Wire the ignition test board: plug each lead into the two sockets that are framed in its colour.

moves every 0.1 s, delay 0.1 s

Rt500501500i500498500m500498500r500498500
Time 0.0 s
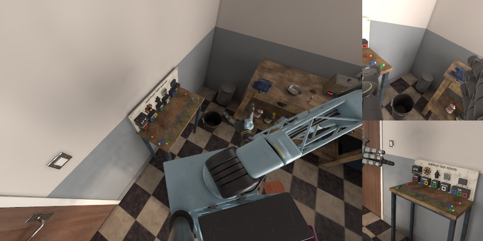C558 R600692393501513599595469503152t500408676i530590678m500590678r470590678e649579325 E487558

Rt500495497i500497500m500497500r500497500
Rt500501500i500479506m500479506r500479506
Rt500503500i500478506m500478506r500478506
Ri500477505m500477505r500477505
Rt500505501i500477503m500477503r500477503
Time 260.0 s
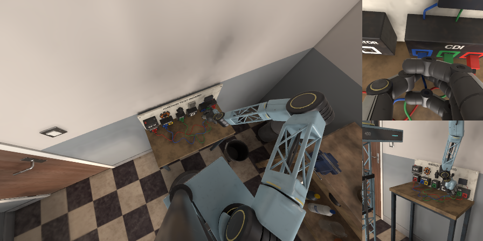C566 R554767389475579556591499542001t500486676i530481645m500510677r470482648e623614317 E556566

R497500506
R496500507
R495499509t500504501m500499500
R494499511501499501500t500506501
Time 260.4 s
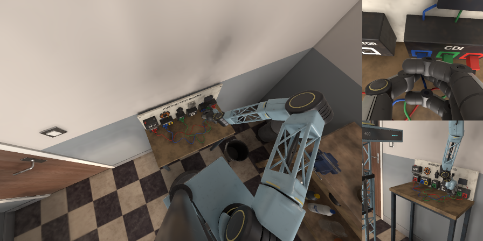C566 R554767390475579555591500542001t500485675i530481645m500509677r470482648e622614318 E556566

R494499513t500508502m500498500
R494499515t500509501m500496500
R493499517501500500500t500509499m500494500
R499500501501500500500t500510496m500493500
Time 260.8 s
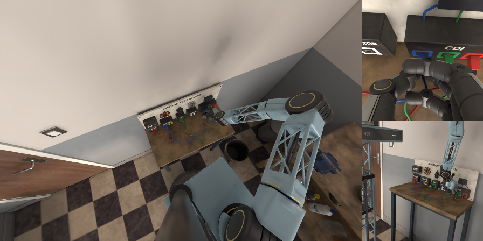C565 R553767391474580554590501543001t500486679i530481645m500510677r470482648e622614319 E556566

hold
Rt500501496m500497499
Rt500500494m500495497
R500500503t500497495m500494496
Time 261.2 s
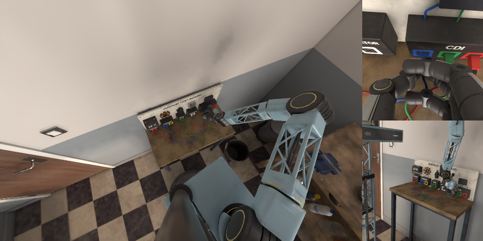C566 R554767390474579555591500543001t500485678i530481645m500510678r470482648e623614317 E556566

Rt500501493m500493495
Rt500486497m500502498
Rt500483499m500508500
Rt500478501m500513502
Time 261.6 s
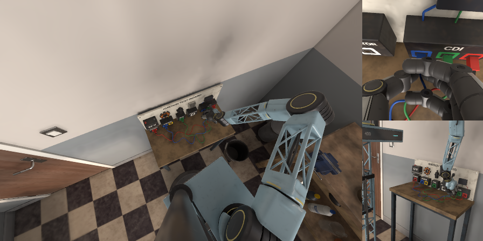C566 R554767390474579555590500543006t500478673i530481645m500508674r470482647e623615317 E556566

Rt500490503m500510504
Rt500500503m500502503
Rt500506502m500497502
hold
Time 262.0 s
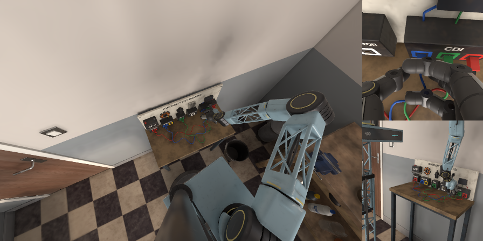C566 R554767390474579555590500543029t500466675i530481645m500518678r470482647e623615317 E556566

Rt500504500m500497500
hold
hold
R500497498t500501500
R501493495
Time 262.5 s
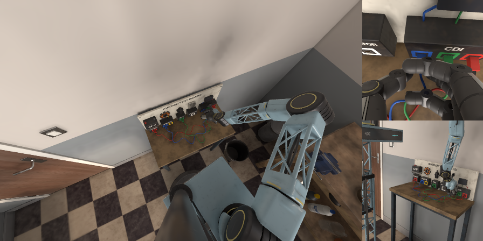C566 R554767390474579555590500543021t500470676i530481645m500515678r470482647e623615317 E556566

R503486488
R504480481499500499500
R502473470497500499500
R499469462496500498500
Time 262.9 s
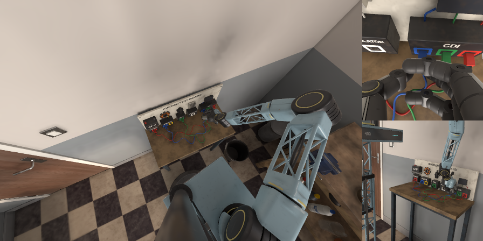C566 R555762386474579555590500543020t500471676i530481645m500515678r470482647e625609315 E556566

R497466454494500497500
R496465450493500496500
R495467453493500497500
R495472459493500497500
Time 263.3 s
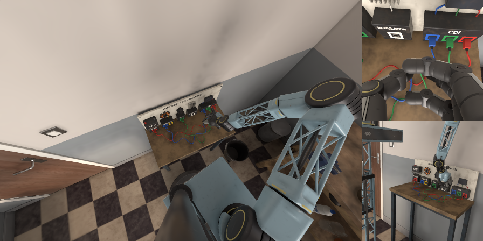C566 R554749368477584549591500543020t500471676i530481645m500515678r470482647e622590313 E556566

R498480471494500498500
R498487481
R499494491498500499500
R500498497
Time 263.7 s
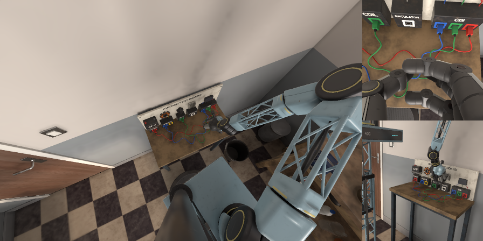C566 R553740355480588544591500542020t500471676i530481645m500515678r470482647e617576311 E556566

hold
hold
Rt500486500i500506508m500511499r500506508
Rt500469501i500513512m500512501r500514512
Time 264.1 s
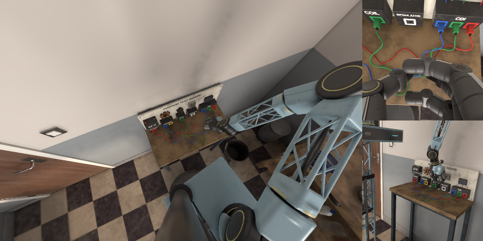C566 R553740354480588543591500542020t500471676i530481645m500515678r470482647e616575311 E556566

Rt500468501i500513512m500520505r500514512
Rt500470499i500515511m500520504r500515511
Rt500478499i500515510m500521503r500516510
Ri500516510m500517500r500517509
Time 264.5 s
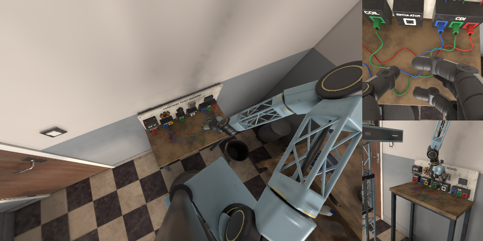C566 R553740354480588543591500542068t500441677i530494658m500533682r470496660e616575311 E556566

Ri500517508m500517499r500517508
Ri500517507m500516498r500518507
Ri500518507m500515498r500518507
Ri500519506m500515497r500519505
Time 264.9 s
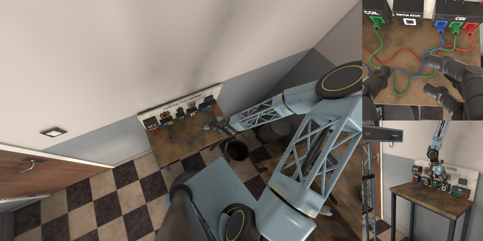C566 R553740354480588543591500542102t500428676i530513669m500554681r470516671e616575311 E556566

Ri500519505m500512497r500519504
Ri500520504r500520503
Ri500520503r500520502
Ri500520502r500520501
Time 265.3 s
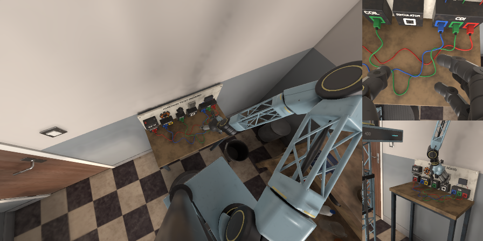C566 R553740354480588543591500542118t500428676i530536676m500569678r470539677e616575311 E556566

Ri500520500r500521500
Ri500519499r500518499
Ri500515499r500514499
Ri500511500r500508500
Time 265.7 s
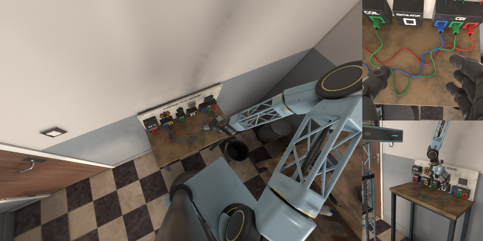C566 R553740354480588543591500542119t500428676i530560678m500570678r470563678e616575311 E556566

hold
hold
hold
hold
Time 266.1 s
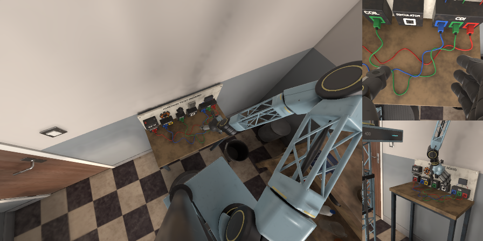C566 R553740354480588543591500542119t500428676i530570678m500570678r470571678e616575311 E556566

hold
hold
hold
hold
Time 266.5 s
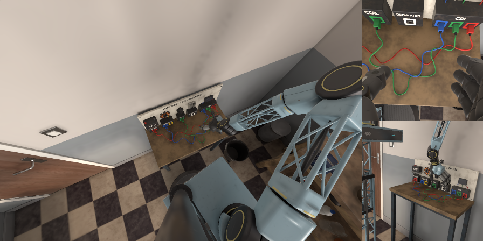C566 R553740354480588543591500542119t500428676i530570678m500570678r470571678e616575311 E556566

done
